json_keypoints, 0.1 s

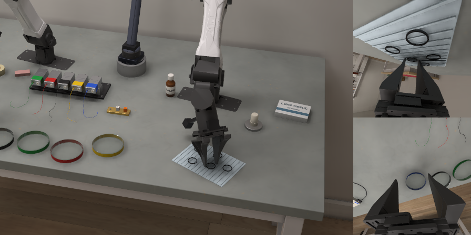R 397 -297 119, -5 3 -100, 3 100 3, 75. L 364 404 16, 48 40 -78, -64 77 1, 30. Camera 1544 736 1079, -75 -28 -60, -36 93 2
{"right": {"points": [402.5, -300.8, 238.5, 395.7, -344.6, 117.3, 398.4, -249.7, 120.1]}, "left": {"points": [306.3, 355.8, 109.0, 348.4, 423.8, 16.0, 380.3, 385.1, 15.7]}}

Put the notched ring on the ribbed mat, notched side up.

{"left": {"points": [303.9, 355.0, 112.8, 341.1, 426.4, 18.9, 379.4, 380.0, 18.0]}}
